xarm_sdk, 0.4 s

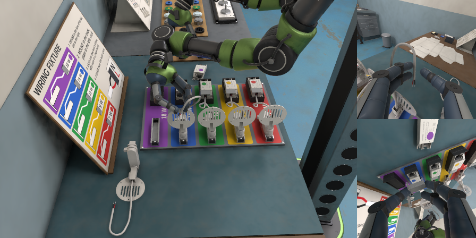R 485 -124 138, -14 63 -76, -98 3 20, 22, tips 0 -20 145, 12 24 147, -12 15 145. L 441 253 192, -56 75 -36, 77 63 10, 15, tips 0 16 145, 12 -15 147, -12 -15 147. Base. Camera 339 898 764, 12 -72 -69, -99 -14 -3
right.set_servo_cartesian([485.0, -123.8, 137.6, 165.4, 37.8, -100.7])
right.set_gripper_position(151)
right.move_thumb(0.0, -20.0, 145.0)
right.move_index(11.5, 24.1, 147.0)
right.move_middle(-11.5, 15.1, 144.7)
left.set_servo_cartesian([441.5, 253.2, 192.2, 164.3, -68.2, 143.5])
left.set_gripper_position(98)
left.move_thumb(0.0, 16.3, 145.0)
left.move_index(11.5, -15.3, 146.5)
left.move_middle(-11.5, -15.3, 146.8)
base.move(0.0, 0.0, 0.0)

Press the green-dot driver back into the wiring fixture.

right.set_servo_cartesian([484.9, -123.7, 137.7, 165.4, 37.8, -100.7])
right.set_gripper_position(50)
right.move_thumb(0.0, -13.0, 143.0)
right.move_index(11.5, 12.3, 144.0)
right.move_middle(-11.5, 15.0, 144.7)
left.set_servo_cartesian([437.5, 253.2, 191.4, 164.3, -68.2, 143.5])
left.set_gripper_position(99)
left.move_thumb(0.0, 17.2, 145.3)
left.move_index(11.5, -14.7, 146.8)
left.move_middle(-11.5, -15.7, 146.8)
base.move(0.1, 0.0, 0.0)
